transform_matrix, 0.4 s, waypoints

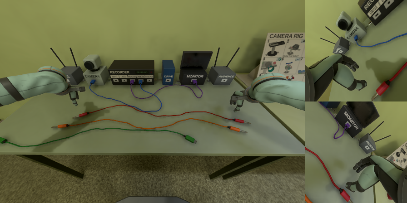R 533 -402 81, -4 -13 -99, 96 -29 0, 39, tips 12 14 104, 18 65 106, 3 66 105. L 573 397 82, -6 13 -99, -90 -44 0, 39, tips 13 -14 104, 17 -65 106, 4 -65 105. Base. Head 0 32. Camera 190 -4 447, 72 0 -70, 0 -100 0
right matrix: 0.284 0.958 -0.043 0.533 0.949 -0.287 -0.133 -0.402 -0.139 -0.003 -0.990 0.081; gripper: 0.039; thumb: 0.012 0.014 0.104; index: 0.018 0.065 0.106; middle: 0.003 0.066 0.105
left matrix: 0.431 -0.900 -0.064 0.573 -0.891 -0.436 0.130 0.397 -0.145 0.002 -0.989 0.082; gripper: 0.039; thumb: 0.013 -0.014 0.104; index: 0.017 -0.065 0.106; middle: 0.004 -0.065 0.105
base: 0.000 0.000 0.000
head: 0.001 0.560

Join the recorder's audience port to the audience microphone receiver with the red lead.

right matrix: 0.281 0.959 -0.045 0.533 0.949 -0.284 -0.138 -0.401 -0.145 -0.004 -0.989 0.081; gripper: 0.040; thumb: 0.013 0.013 0.105; middle: 0.003 0.065 0.105
left matrix: 0.426 -0.902 -0.065 0.573 -0.894 -0.431 0.123 0.398 -0.139 0.006 -0.990 0.081; gripper: 0.040; thumb: 0.014 -0.013 0.104; index: 0.018 -0.066 0.105
base: -0.028 -0.041 0.000
